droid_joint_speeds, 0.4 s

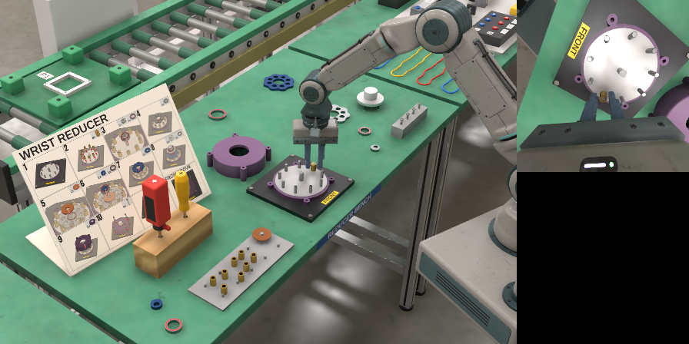R joints -18 40 11 95 -10 46 64, 551 240 49, -1 -1 -100, 50 86 -1, 21. Torso joints 533. Base. Camera -707 1140 1152, 70 -41 -59, -51 -86 0

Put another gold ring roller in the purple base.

[-0.10, -0.12, 0.03, 0.01, 0.02, 0.10, 0.05, 0.78, 0.000, 0.000, 0.000, 0.000]
